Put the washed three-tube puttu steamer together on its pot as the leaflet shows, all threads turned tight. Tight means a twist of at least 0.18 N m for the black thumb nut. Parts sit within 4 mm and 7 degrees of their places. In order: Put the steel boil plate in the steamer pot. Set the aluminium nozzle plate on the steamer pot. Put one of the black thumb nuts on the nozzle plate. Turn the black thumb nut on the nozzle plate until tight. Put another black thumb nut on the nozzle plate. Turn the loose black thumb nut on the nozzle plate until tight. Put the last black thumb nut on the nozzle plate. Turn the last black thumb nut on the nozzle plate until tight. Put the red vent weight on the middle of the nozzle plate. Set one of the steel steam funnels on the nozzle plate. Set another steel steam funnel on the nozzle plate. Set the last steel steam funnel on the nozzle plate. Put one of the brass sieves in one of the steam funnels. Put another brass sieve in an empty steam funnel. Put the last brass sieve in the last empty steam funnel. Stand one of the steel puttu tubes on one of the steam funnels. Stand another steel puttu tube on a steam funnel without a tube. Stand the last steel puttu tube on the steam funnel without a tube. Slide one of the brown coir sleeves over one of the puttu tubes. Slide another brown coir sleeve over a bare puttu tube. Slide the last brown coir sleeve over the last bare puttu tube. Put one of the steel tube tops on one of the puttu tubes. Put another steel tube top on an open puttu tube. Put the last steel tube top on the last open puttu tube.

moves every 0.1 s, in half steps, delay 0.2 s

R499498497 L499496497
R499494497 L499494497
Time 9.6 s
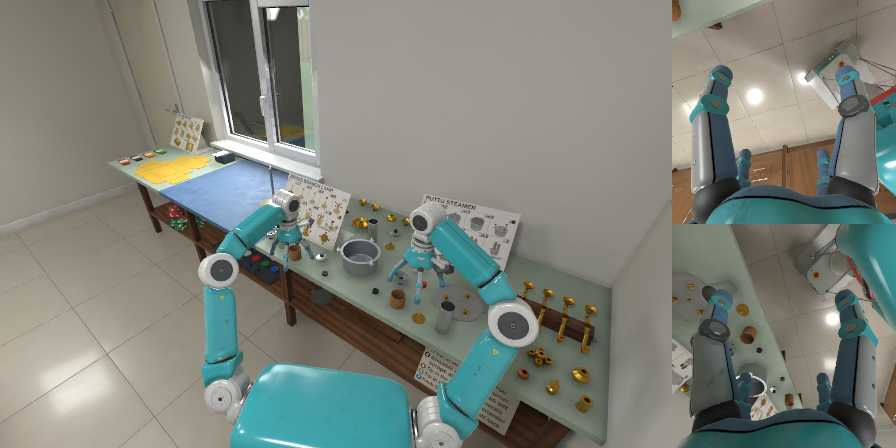C533 R562653415499600500401499516126t500427623i572500623m500572623r428500623e601636367 L465672468500600499599500484126t500573623i573500623m500427623r427500623e424641414

R499488497e499492497 L499488497e495498504
R500482496e498484495 L499482497e492494507
R500476496e499478493 L499476497e492488507
R499470497e498472495 L500468496e495482504
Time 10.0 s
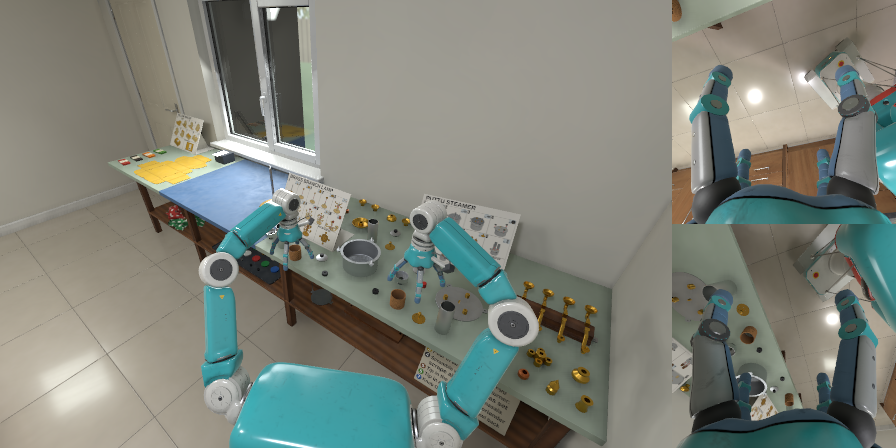C533 R562652415499600500401499516126t500427623i572500623m500572623r428500623e601635367 L465670468500600499599500484126t500573623i573500623m500427623r427500623e423641415

R499464497e496466495 L500462496e498476504
R497458496503500499500e497462494 L499458497e501472503
R499452497e496458495 L501452498503500499500e504468502
R499446497e492458498 L501446498e506468501
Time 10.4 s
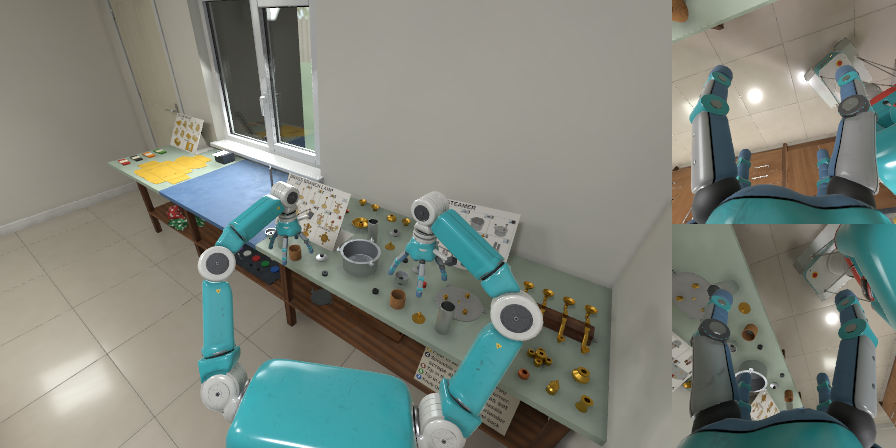C533 R562645415499600500401499516126t500427623i572500623m500572623r428500623e600629365 L465663467500600499599500484126t500573623i573500623m500427623r427500623e423637416

R499450497e491460500 L499448497500500500500e508468502
R501454498e493458496 L498454499e508468502
R501456498e496460495 L498458499e504466500
R499458497e496460498 L499458497e503466499
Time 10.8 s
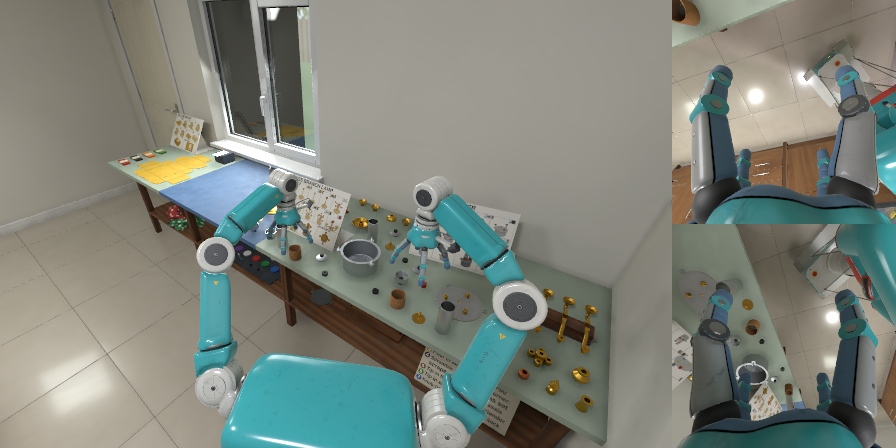C533 R561634414499600501401499516126t500427623i572500623m500572623r428500623e598620365 L465652467500600500599500484126t500573623i573500623m500427623r427500623e424630416

R499458497e496460495 L501458498e504466500
R499456497e496458495 L501456498e507466499
R499458497e498460499 L499458497e504466500
R501458498e496460498 L499458497e504466500
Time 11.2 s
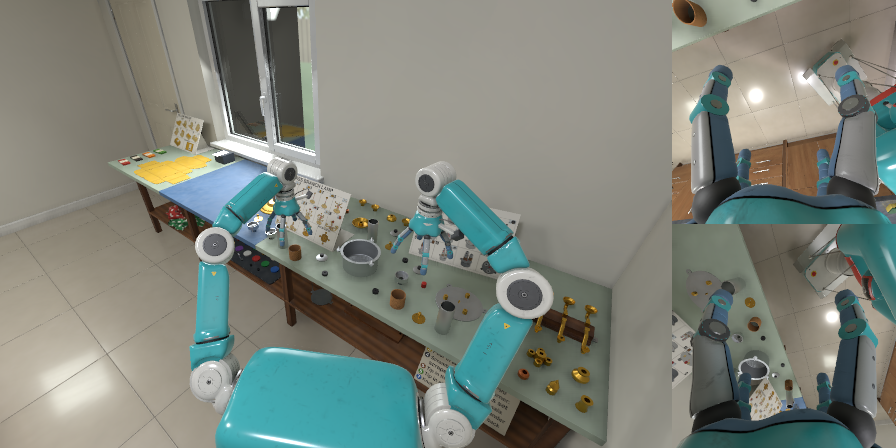C533 R561625414500600501401499516126t500427623i572500623m500572623r428500623e597611364 L465643468500600500599500484126t500573623i573500623m500427623r427500623e425622416

R500458500e495460497 L500458500e505466498
R498460499e498462499 L500460500e504466500
R499460497e500462500 L501460498e503464499
R501456498e496458495 L499456497e505464498
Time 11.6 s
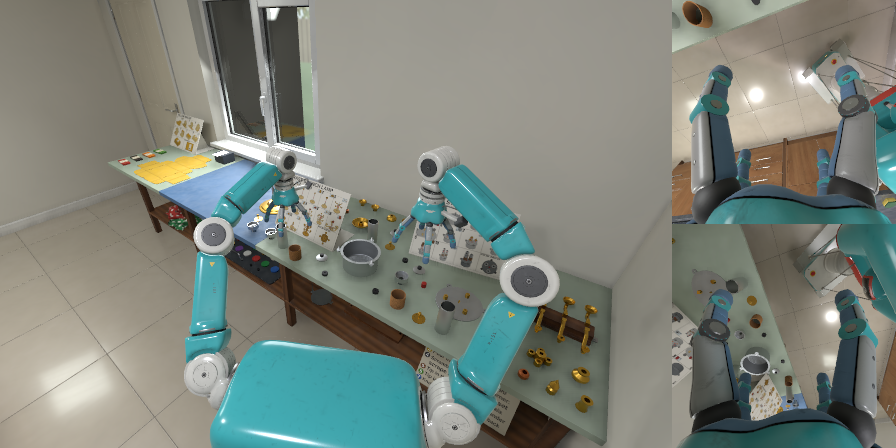C533 R561616415499600501401499516126t500427623i572500623m500572623r428500623e596602363 L465635468500600500599500484126t500573623i573500623m500427623r427500623e427615416

R501456498e495458497 L499456497e505464498
R499458497e496460498 L498458499e504466500
R498460499e498462499 L500460500e504466500
R500460500e498462499 L501460498e504466500
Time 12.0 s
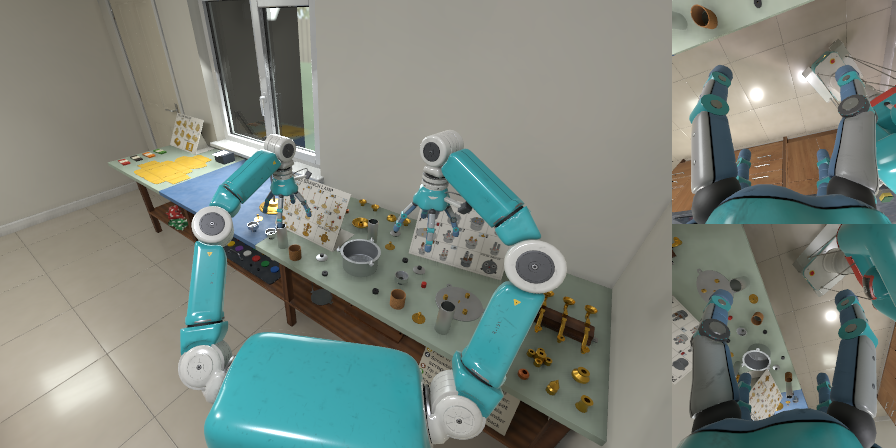C533 R562607414499600501401499516126t500427623i572500623m500572623r428500623e596593363 L465626468500600500599500484126t500573623i573500623m500427623r427500623e428607415

R501460498e498462499 L501458498e504466500
R501460498e498462499 L499460497e504466500
R499462497e500464500 L499464497e500466500
R499462497e500464500 L498462499e502466501
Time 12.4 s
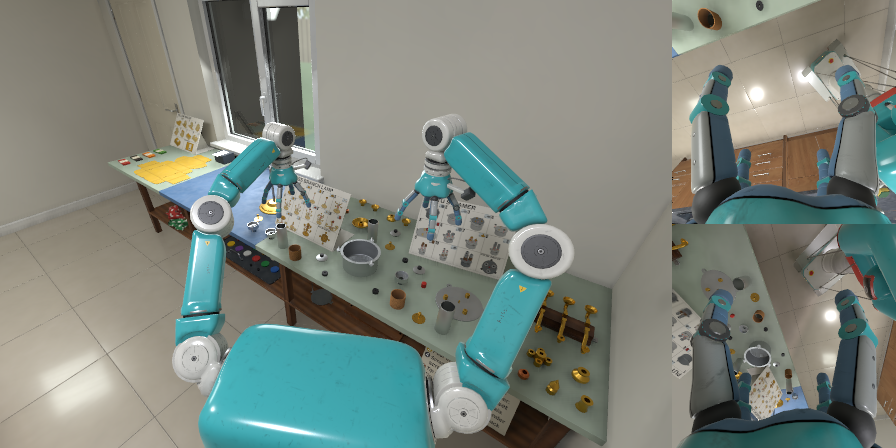C533 R562599415499600501401499516126t500427623i572500623m500572623r428500623e595584363 L465617468500600500599500483126t500573623i573500623m500427623r427500623e429599415

R501458498e496460498 L500458500e506466501
R500458500e496460500 L501458498e506464501
R498462499e499462502 L499460497e503464499
R499462497e500462500 L498462499e502466501
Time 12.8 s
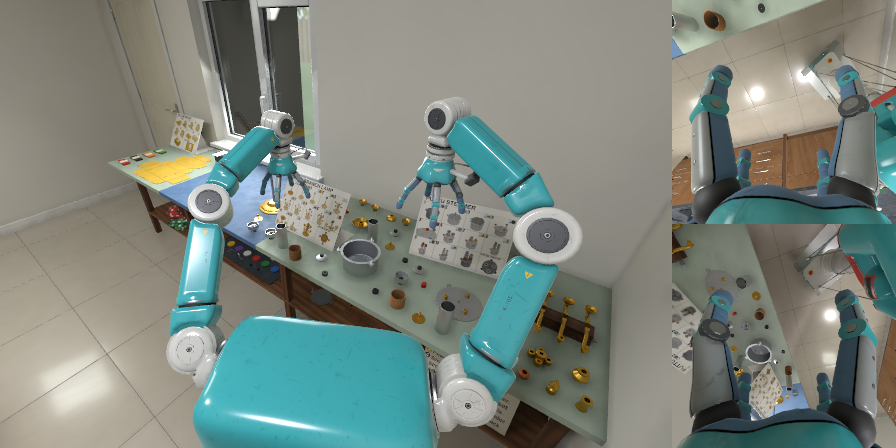C533 R562591415499600501401499516126t500427623i572500623m500572623r428500623e595576362 L465609468500600500599500484126t500573623i573500623m500427623r427500623e430592415

R499460497e498462499 L500460500e504466500
R501458498e496460500 L501458498e507464499
R501462498e499462502 L499462497e503464499
R499462497e499464502 L499464497e503464499
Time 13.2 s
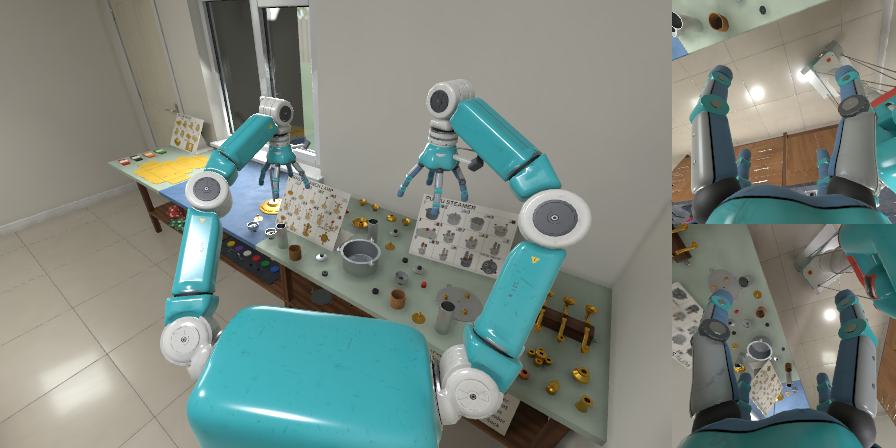C533 R562583415499600501401499516126t500427623i572500623m500572623r428500623e594568362 L465601468500600500599500483126t500573623i573500623m500427623r427500623e431584415

R498462499e497464501 L498462499e504464500
R498462499498500499500e497464501 L501460498500500500500e504466500
R501462498e502462501 L501462498e502462501
R501458498e503460499 L501458498e503460499
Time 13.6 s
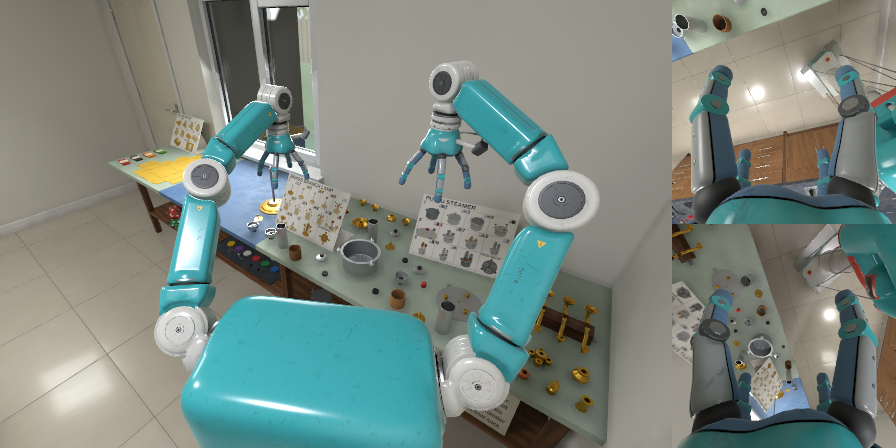C533 R562575415500600501401499516126t500427623i572500623m500572623r428500623e594560362 L465593468500600500599500484126t500573623i573500623m500427623r427500623e431576415

R501456498e503460499 L499456497e503460499
R499458497e502460501 L499458497e503460499
R499462497e503462499 L498462499e498462499
R499468497e505464498 L498468499e493464501
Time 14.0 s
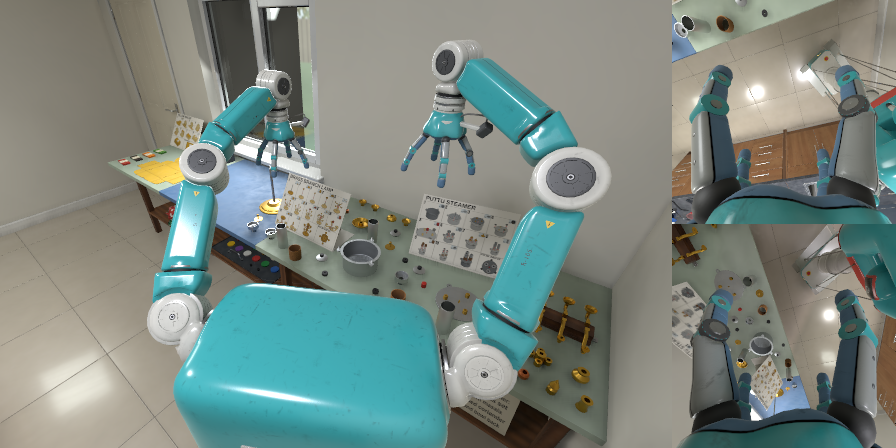C533 R562566415500600500401500516126t500427623i572500623m500572623r428500623e593551362 L465584468500600500599500483126t500573623i573500623m500427623r427500623e432568415

R501474498e506468497 L498474499e490468501
R498480499e504478497 L501482498e495480502
R498488499e502490501 L501488498e500490500
Re500498500
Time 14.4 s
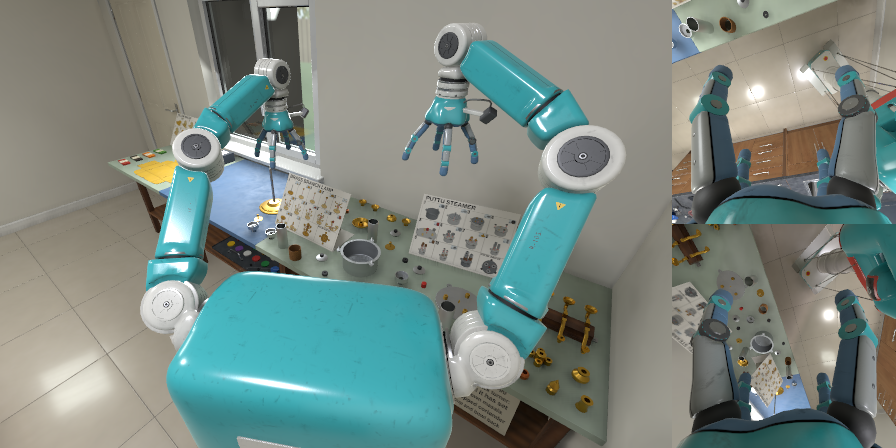C533 R562560415500600500401500516126t500427623i572500623m500572623r428500623e594543362 L465579468500600500599500483126t500573623i573500623m500427623r427500623e431560415

hold
hold
hold
B505500500
B514500500
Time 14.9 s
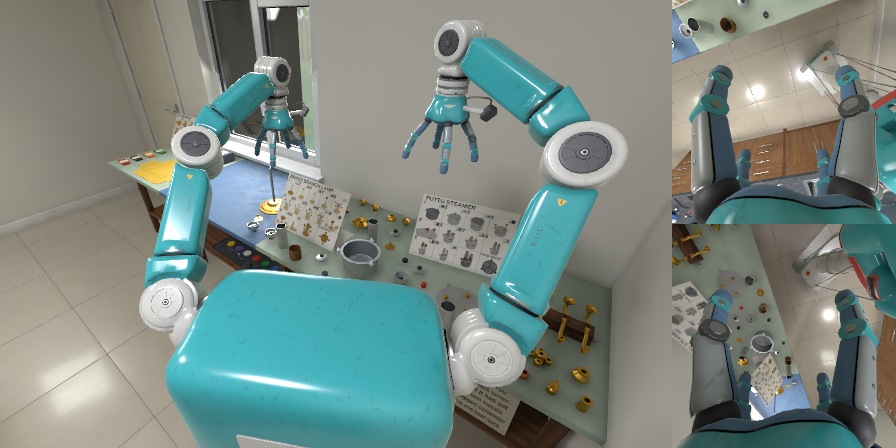C533 R562560415500600500401500516126t500427623i572500623m500572623r428500623e594542362 L465578468500600500599500484126t500573623i573500623m500427623r427500623e430558415

R502498505499500502500 B525500500
R502500508 B535500500
B544500500
B553500500
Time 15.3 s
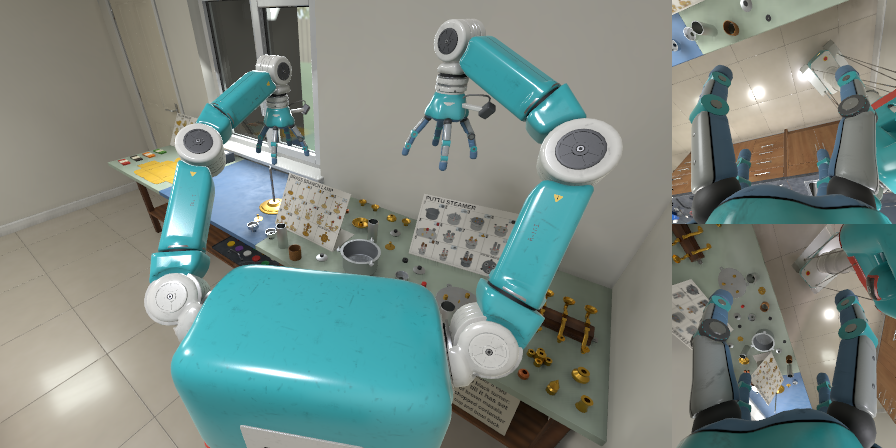C533 R562559420499600501401499516126t500427623i572500623m500572623r428500623e595542368 L466577473500600500599500483126t500573623i573500623m500427623r427500623e432558421

B559500500
B563500500
L500498500 B565500500
B564500500
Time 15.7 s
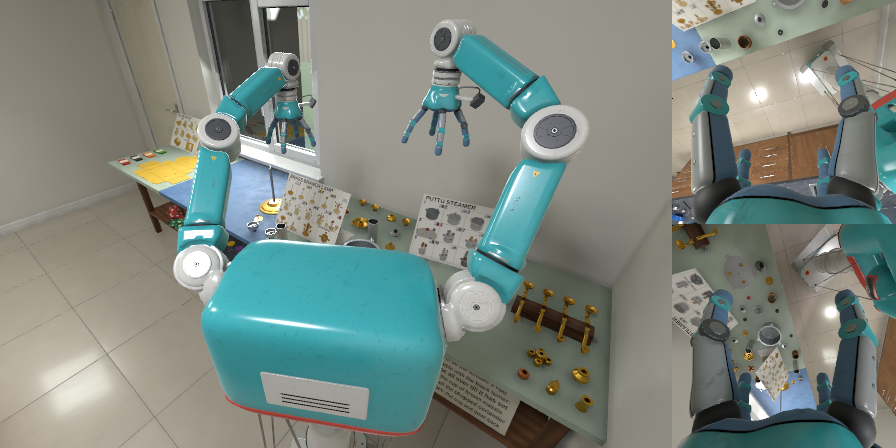C533 R566559443499600500401499516126t500427623i572500623m500572623r428500623e599542390 L470578496500600500599500483126t500573623i573500623m500427623r427500623e435558443

B560500500
B555500500
B549500500
B540500500
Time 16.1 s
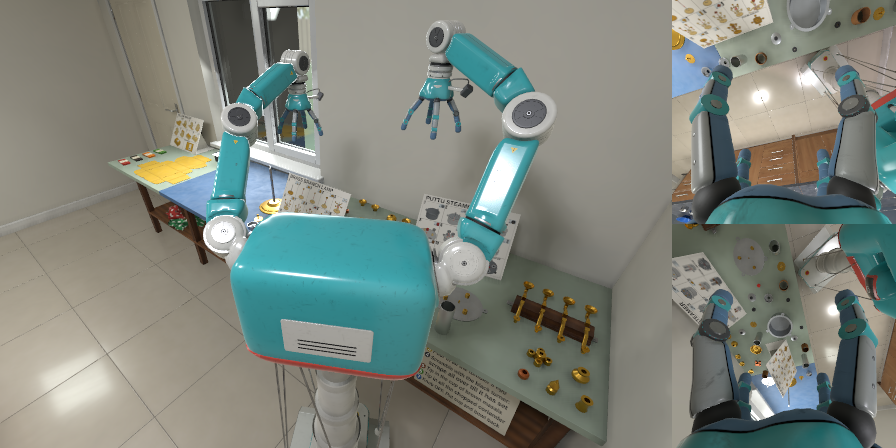C533 R571560471499600500401499516126t500427623i572500623m500572623r428500623e604542417 L474578524500600499599500483126t500573623i573500623m500427623r427500623e440558470

B529500500
L498494492500500500500 B517500500
hold
B501500497
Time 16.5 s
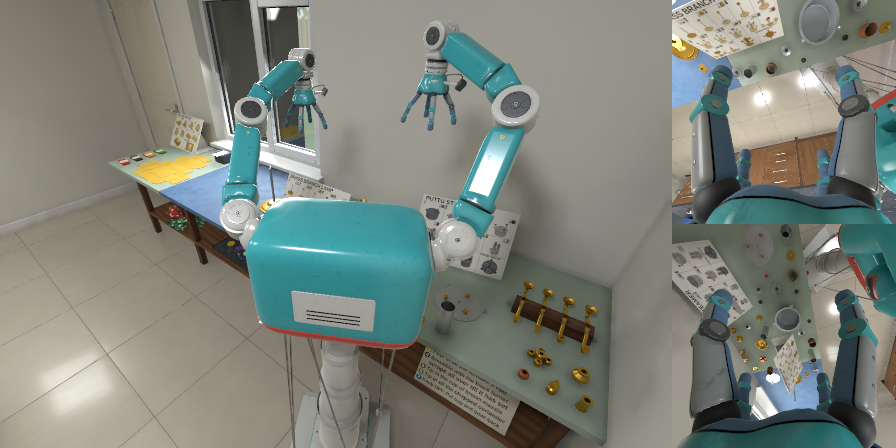C533 R574560489499600499401499516126t500427623i572500623m500572623r428500623e607542435 L477578542500600499599500484126t500573623i573500623m500427623r427500623e442558488

B500500492
B499500485
L502500501 B498500479
B498499474
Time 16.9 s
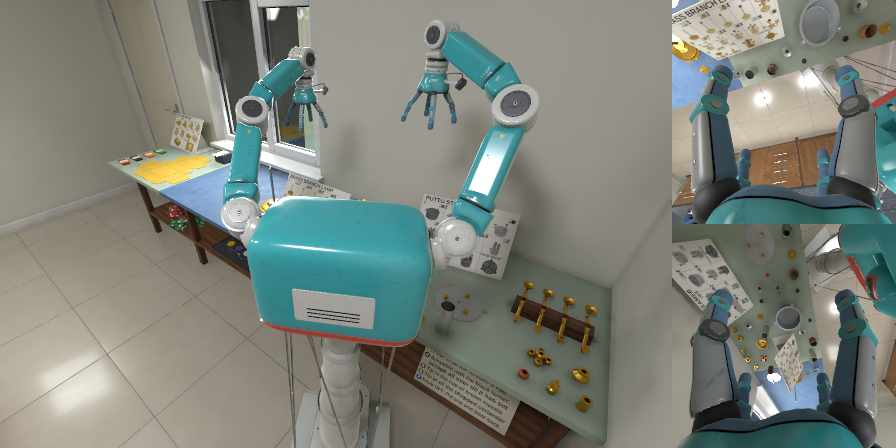C533 R574559489499600500401499517126t500427623i572500623m500572623r428500623e607542436 L478577543500600500599500483126t500573623i573500623m500427623r427500623e443558490

B498498470
L501496498 B498497466
R502498501 B498496461
B498495456
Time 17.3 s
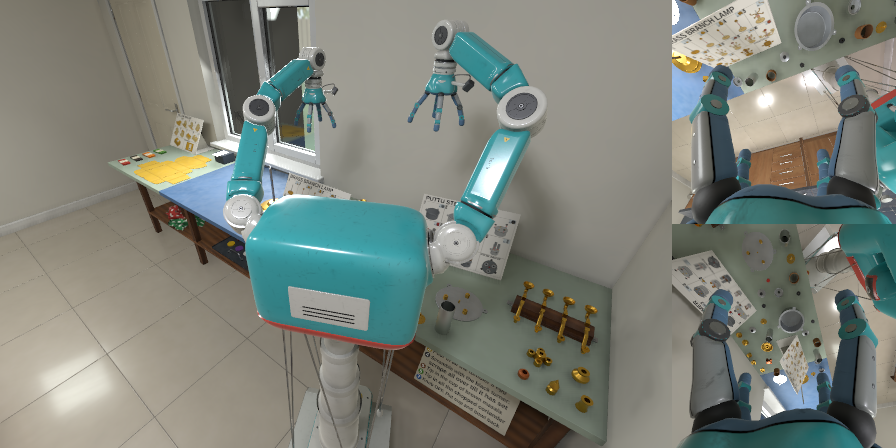C533 R579559484499600500403499524126t500427623i572500623m500572623r428500623e608542428 L487578544500600499597500476126t500573623i573500623m500427623r427500623e448558494

L501498498 B497494452
B497492448
B497490442
B497489439
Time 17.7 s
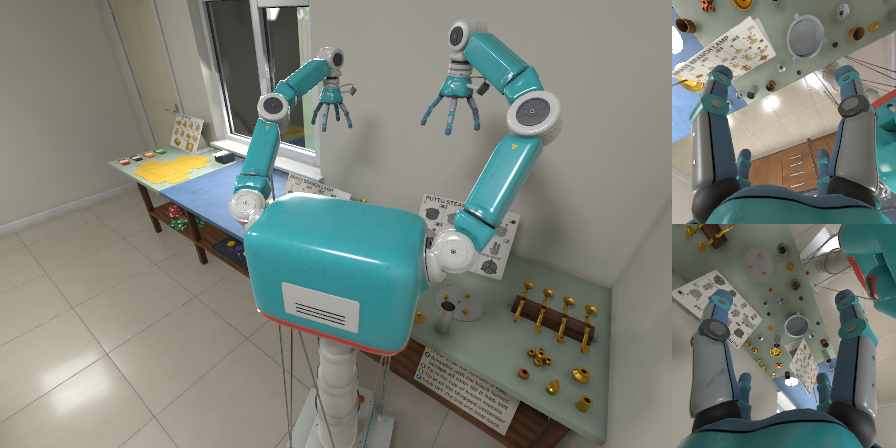C533 R587559474499600500407499536126t500427623i572500623m500572623r428500623e608542415 L503578546499600499593500464126t500573623i573500623m500427623r427500623e459558500

L503498499 B496487435
B495485434
R497496496 B494482431
B494480427
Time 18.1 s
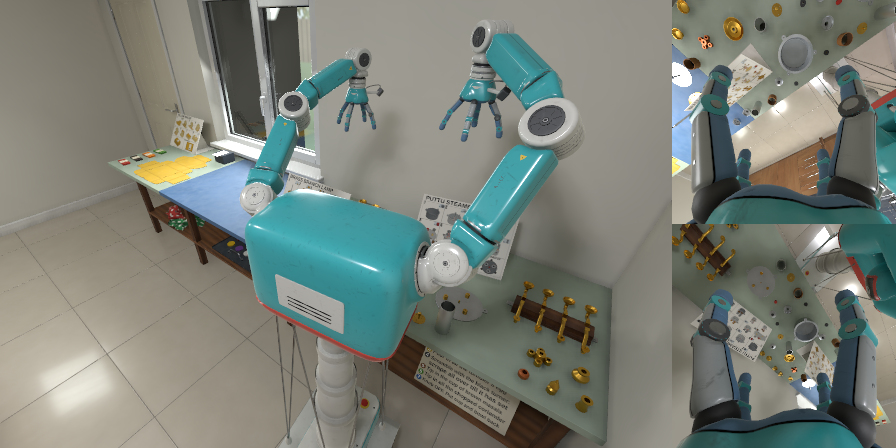C533 R596559459499600500415499552126t500427623i572500623m500572623r428500623e606542398 L527578545499600499585500448126t500573623i573500623m500427623r427500623e474558508

R501498498 B494477422
L503498499 B494475418
B495473415
B496470413
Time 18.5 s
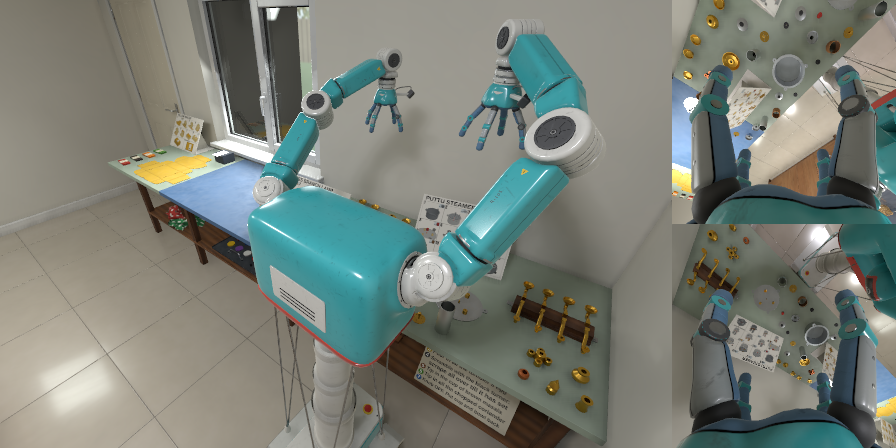C533 R602559440499600500427499568126t500427623i572500623m500572623r428500623e599542377 L552578538499600500573500431126t500573623i573500623m500427623r427500623e493558513

B497467412
L501498498 B498465409
R499498497 B500463407
B502460408
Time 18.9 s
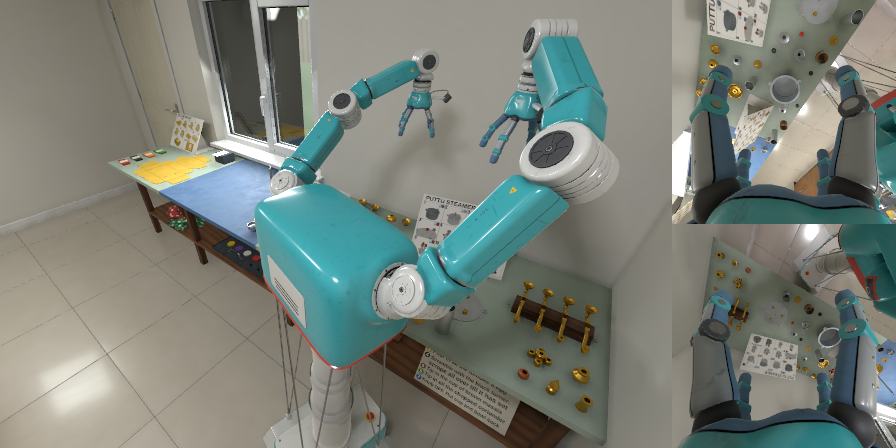C533 R603559417499600501445499584126t500427623i572500623m500572623r428500623e586542357 L578578524499600500554500416126t500573623i573500623m500427623r427500623e515558513

B503457419
L502498501 B504454434
B503451440
R498496504 B501449440
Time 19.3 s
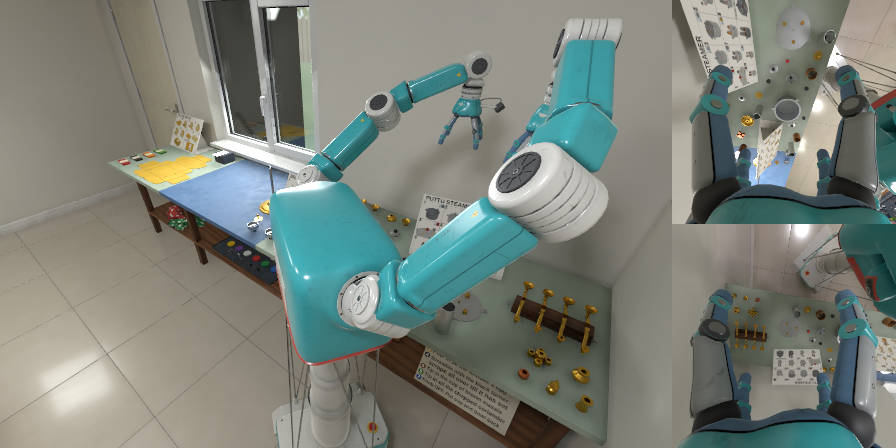C533 R600559387500600501474499596126t500427623i572500623m500572623r428500623e565542335 L609578497499600500526500403126t500573623i573500623m500427623r427500623e546558506

B500446434
B500445428
B501442434
B501439442
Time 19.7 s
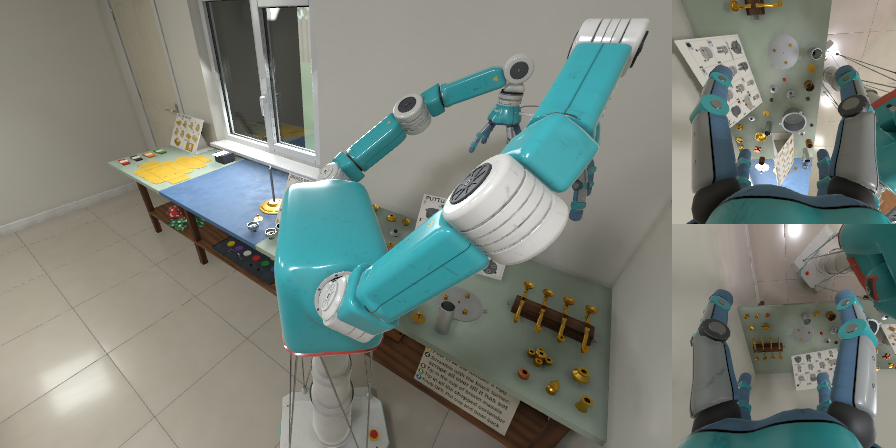C533 R592559369500600501496499600126t500427623i572500623m500572623r428500623e547542326 L626578474499600500503500400126t500573623i573500623m500427623r427500623e567558496

B501437446
B500434451
B499432454
B499429456
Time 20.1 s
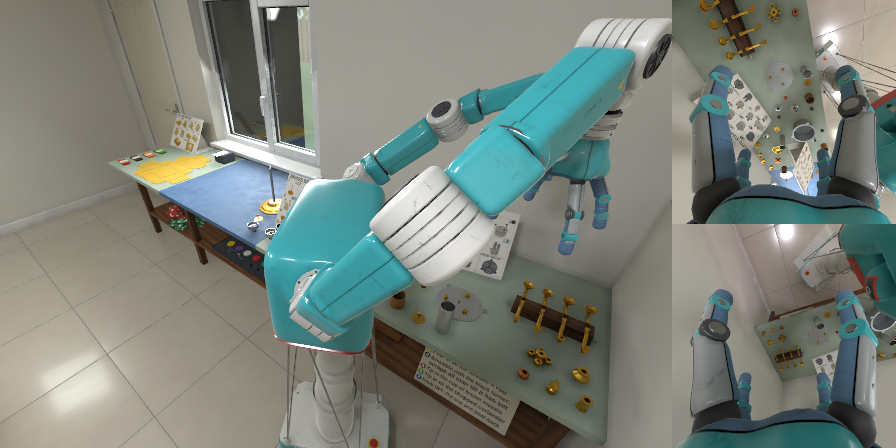C533 R581559349500600501521499598126t500427623i572500623m500572623r428500623e526542319 L639578443499600500478500402126t500573623i573500623m500427623r427500623e588558479

B499427460
L499498502 B498425464
B498422467
B498420471
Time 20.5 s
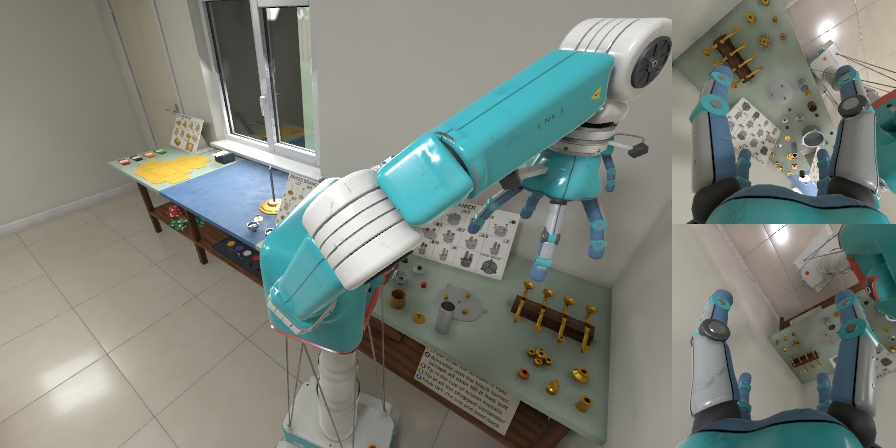C533 R569559337500600501540499592126t500427623i572500623m500572623r428500623e509542318 L644578417499600501460500408126t500573623i573500623m500427623r427500623e601558463

R500498500 B497418476
B497417481
B497415486
B496414490
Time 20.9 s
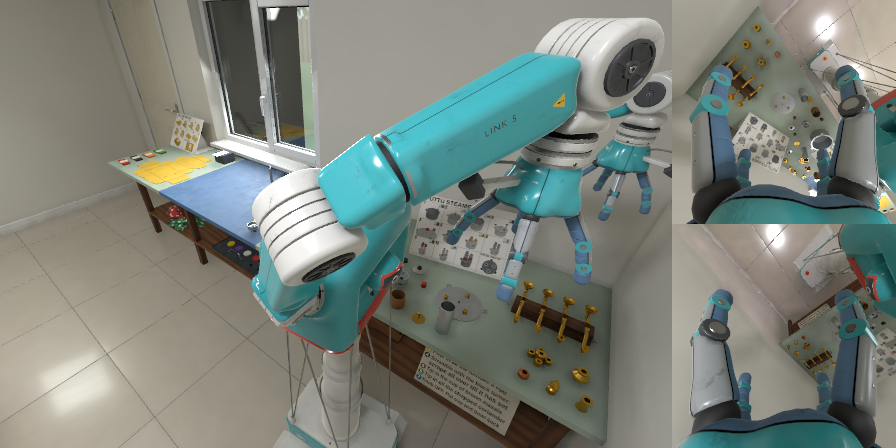C533 R558559328500600501553499585126t500427623i572500623m500572623r428500623e496542319 L645578396500600501446500416126t500573623i573500623m500427623r427500623e609558449

B496412495
B495412495
L495496504 B495411494
B494412481
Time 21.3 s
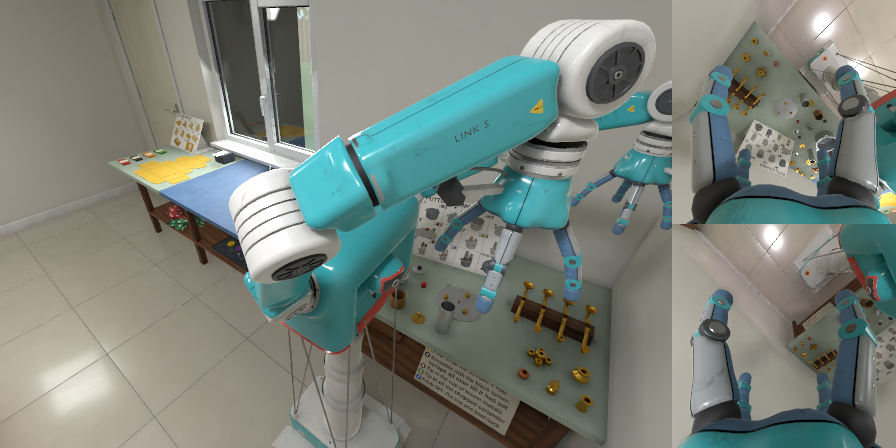C533 R553560324500600501560499580126t500427623i572500623m500572623r428500623e490542320 L645578385499600501440500420126t500573623i573500623m500427623r427500623e613558441

hold
hold
hold
hold
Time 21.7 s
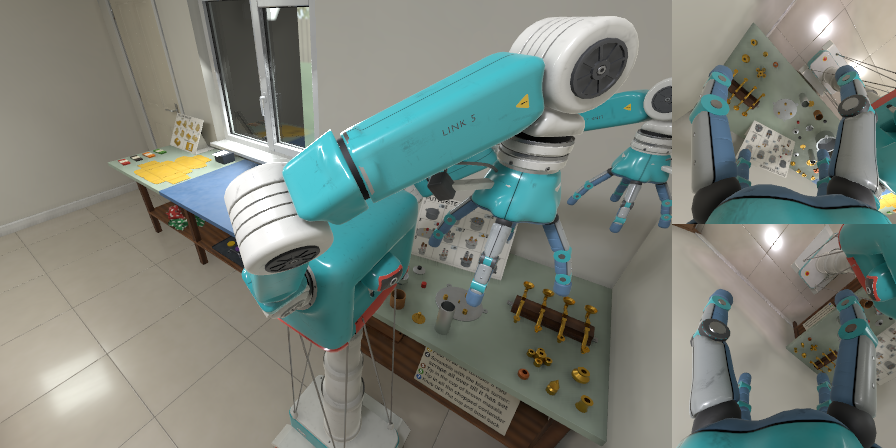C533 R549559325500600500562500578126t500427623i572500623m500572623r428500623e487542321 L643578383500600500437500422126t500573623i573500623m500427623r427500623e613558438

L504494518
hold
hold
hold
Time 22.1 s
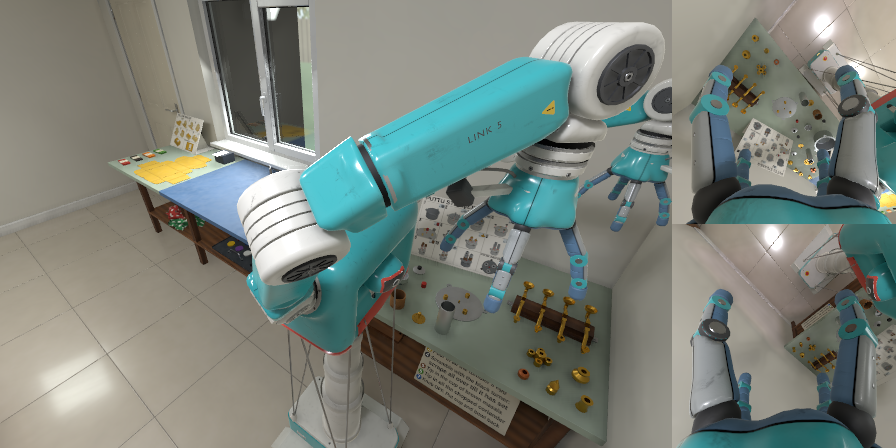C533 R555559327500600501557500582126t500427623i572500623m500572623r428500623e492542320 L645578390499600500442500418126t500573623i573500623m500427623r427500623e611558444

hold
R508498506
hold
R492496507 L491492509 B500502488
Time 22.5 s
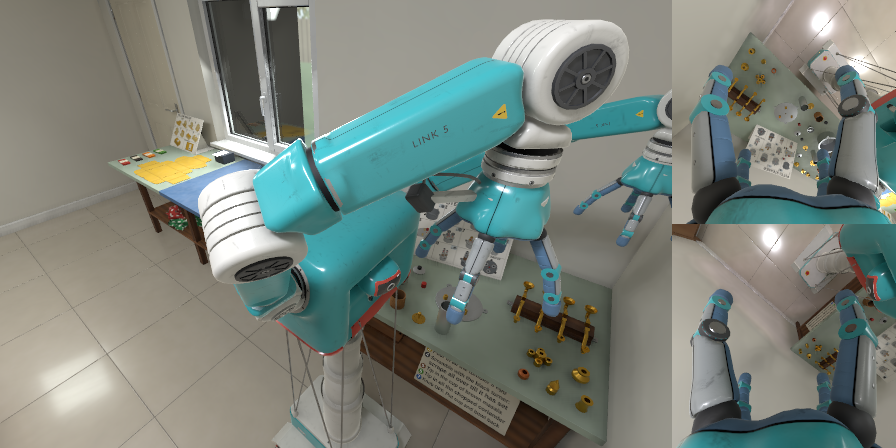C533 R547560320501600501564499577126t500427623i572500623m500572623r428500623e484542321 L641578376500600501435501424126t500573623i573500623m500427623r427500623e613558434

B503505472
L499500481 B501505501
B500505529
R500492521 L503494520 B500505536
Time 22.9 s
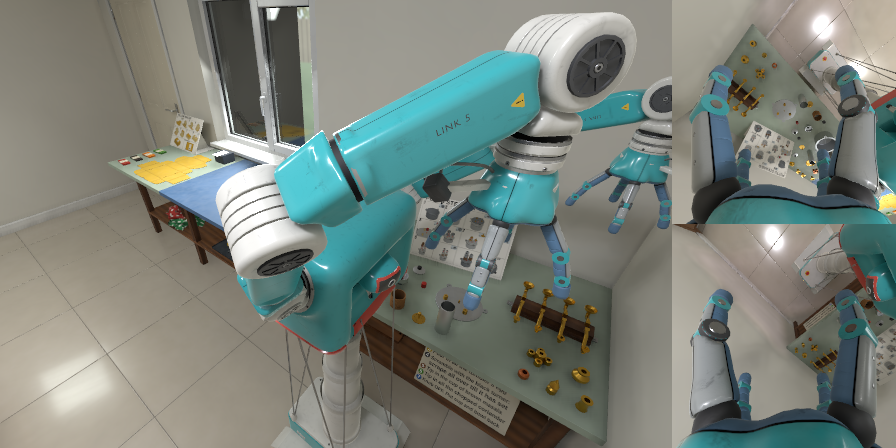C533 R549559323501600501561499579126t500427623i572500623m500572623r428500623e488542319 L641577383500600500439500421126t500573623i573500623m500427623r427500623e612558438

B500507524
L491496495 B499509511
L495498488 B494509505
R500498500 B487509504
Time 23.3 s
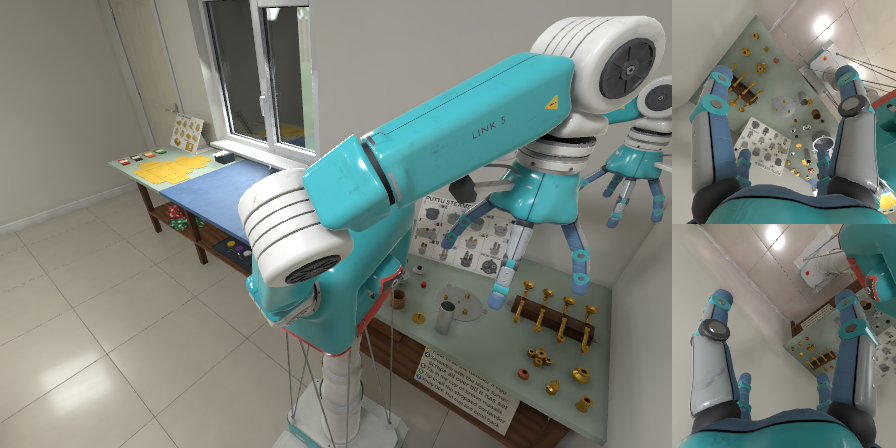C533 R556559326500600500555500583126t500427623i572500623m500572623r428500623e494542317 L644578392499600500445500417126t500573623i573500623m500427623r427500623e610558445

B481508507
B476507513
B470506517
B464505520
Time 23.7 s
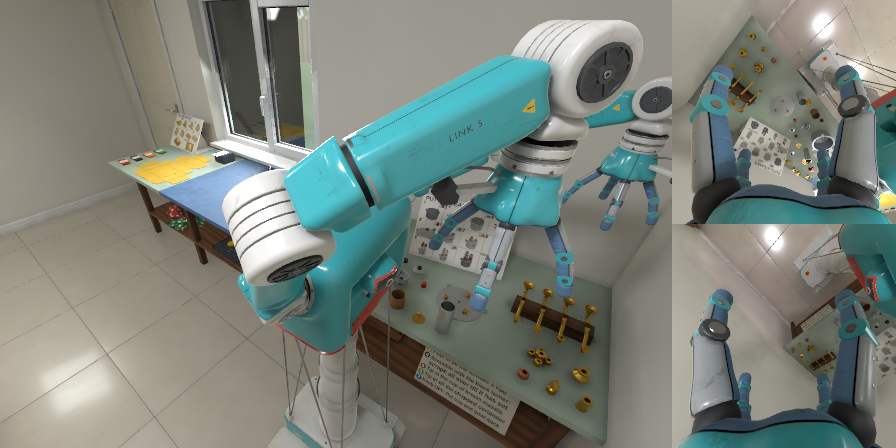C533 R550559327500600501557499582126t500427623i572500623m500572623r428500623e487542320 L640578391499600501443500418126t500573623i573500623m500427623r427500623e606558445

B459505521
L496496507 B454504521
B449503521
R496498503 B444502520
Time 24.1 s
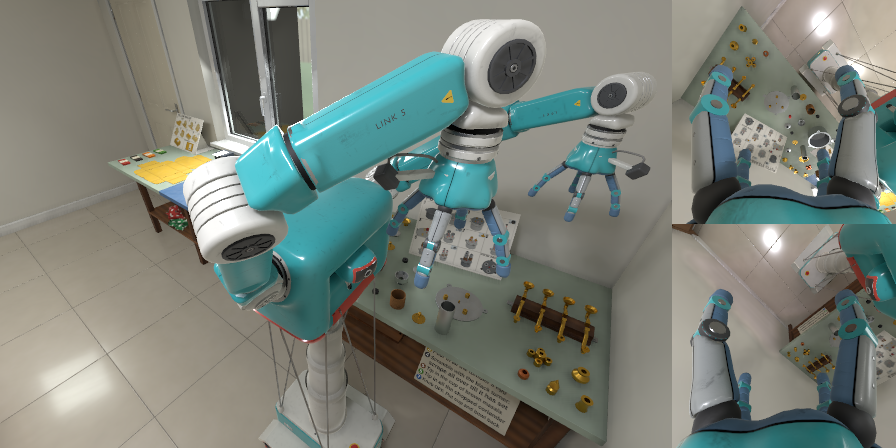C533 R537559335500600501558499582126t500427623i572500623m500572623r428500623e474542330 L627578399499600501442500418126t500573623i573500623m500427623r427500623e593558454

B440501519
R494496503 L495496502 B437501518
B435500516
B432499515
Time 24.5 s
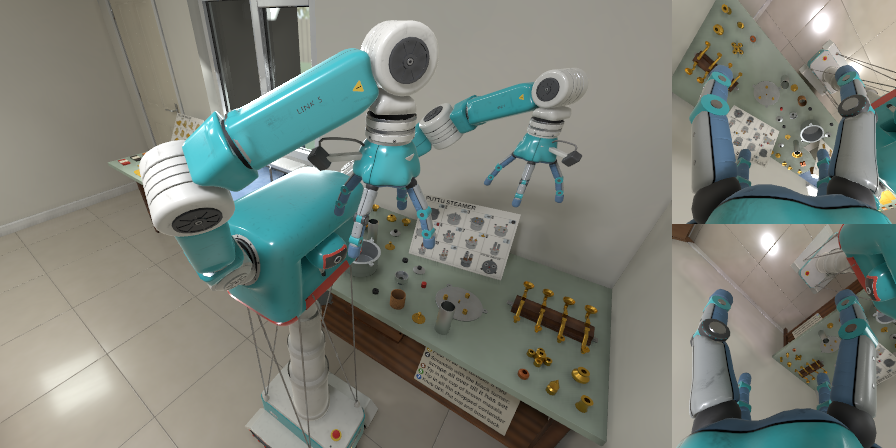C533 R518559350500600501557499582126t500427623i572500623m500572623r428500623e455542343 L607578414499600501443500418126t500573623i573500623m500427623r427500623e573558469

B430499514
B428499512
B428498511
B428498510
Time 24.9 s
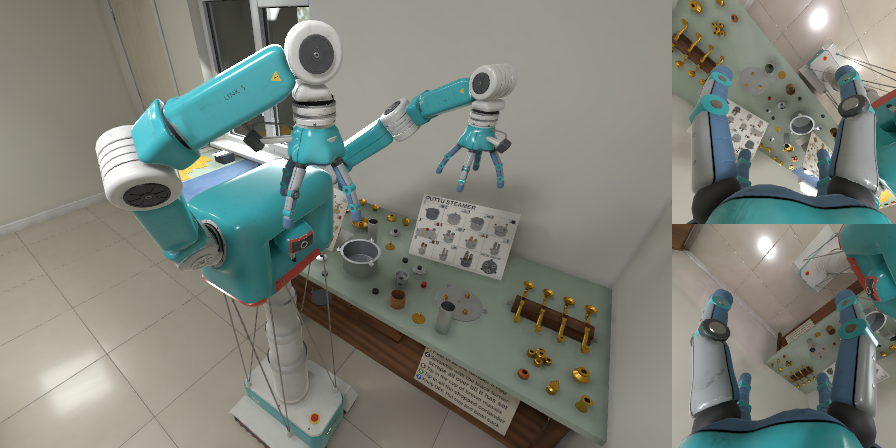C533 R494559367500600501556499583126t500427623i572500623m500572623r428500623e431542360 L582578432499600501444500417126t500573623i573500623m500427623r427500623e548558486

B427498508
B428498507
B430497506
B432497505
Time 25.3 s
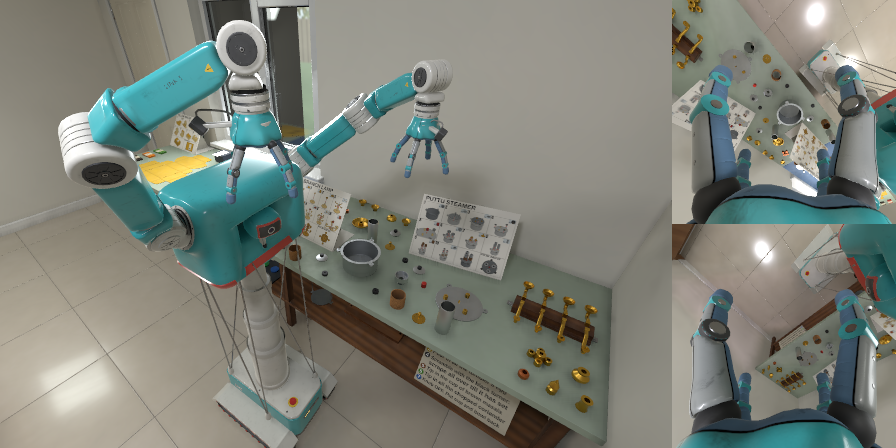C533 R468559385500600501555499583126t500427623i572500623m500572623r428500623e405542378 L556578451499600501444500417126t500573623i573500623m500427623r427500623e521558505

B434498502
B437498501
B441498501
B444498499
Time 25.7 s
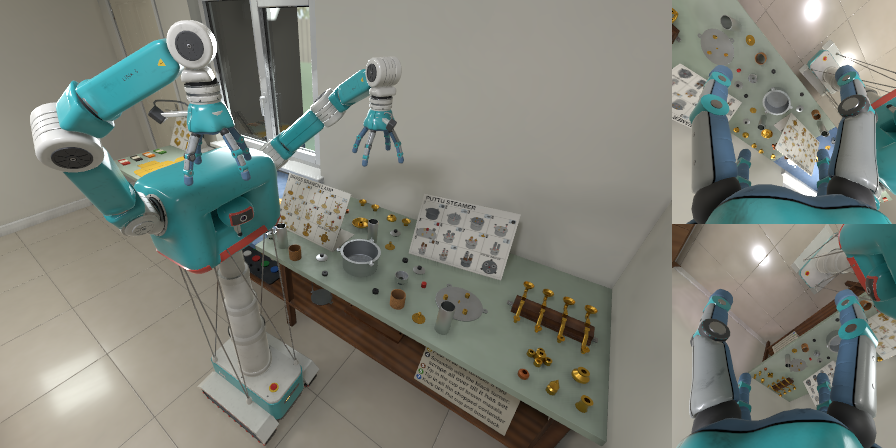C533 R443559402500600501555499584126t500427623i572500623m500572623r428500623e381542394 L531578469500600500445500416126t500573623i573500623m500427623r427500623e496558522

B448499498
B453499497
B458499497
B463499497
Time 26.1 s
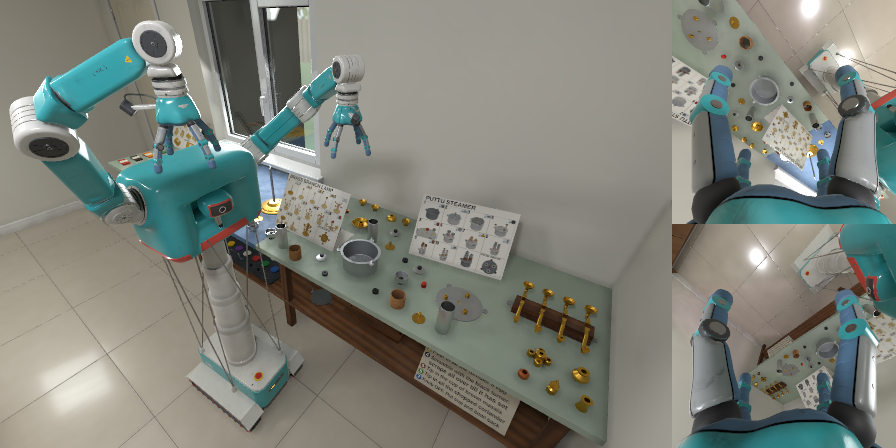C533 R423559416500600501554499584126t500427623i572500623m500572623r428500623e361542407 L510578483500600501446500416126t500573623i573500623m500427623r427500623e475558536

B469499497
L500498500 B475499497
B481499497
B487499497
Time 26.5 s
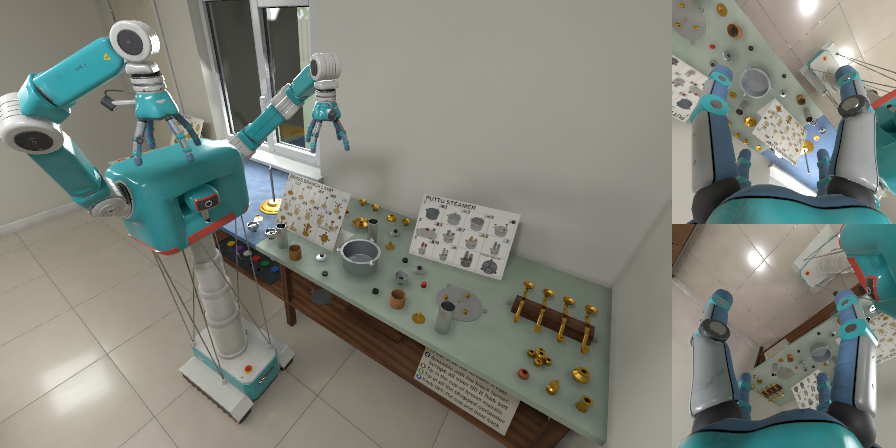C533 R408559425500600501554499584126t500427623i572500623m500572623r428500623e347542416 L496578492500600500446500416126t500573623i573500623m500427623r427500623e461558545

B493499497
B498499493
B500499482
B500499471
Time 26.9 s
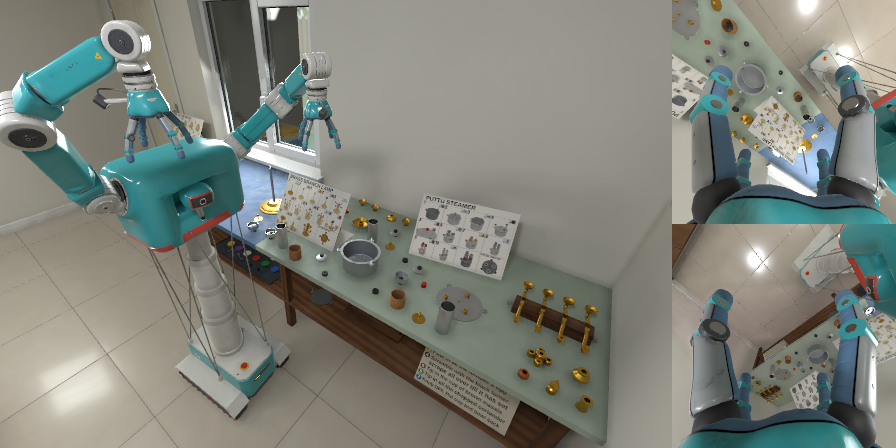C533 R403559428500600501554499584126t500427623i572500623m500572623r428500623e341542420 L490578495500600500445500416126t500573623i573500623m500427623r427500623e456558548

L493496501 B500498470
B500496481
L501498503
hold
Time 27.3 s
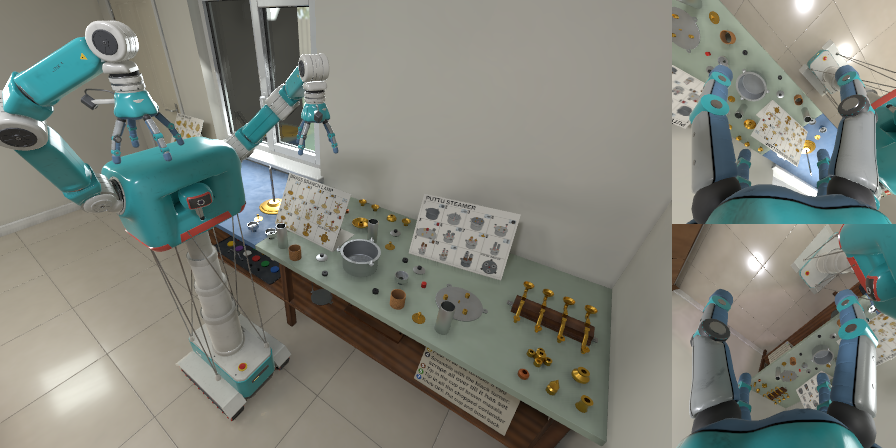C533 R397559426500600501560499580126t500427623i572500623m500572623r428500623e335542422 L488578487500600501440500420126t500573623i573500623m500427623r427500623e458558542

hold
hold
hold
hold
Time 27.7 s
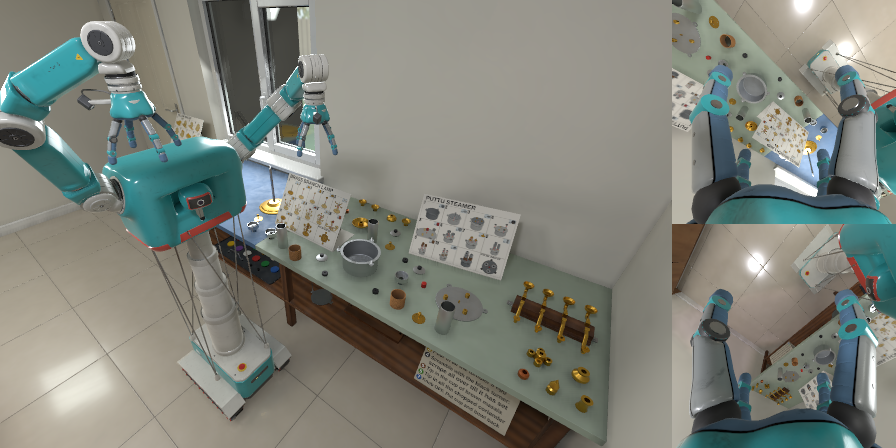C533 R396559425500600501561499579126t500427623i572500623m500572623r428500623e333542422 L489578485500600501439500421126t500573623i573500623m500427623r427500623e458558541

hold
hold
L496498503t500499500i499500500m500501500r501500500 B500500500
L497512501t500491500i491500500m500509500r509500500
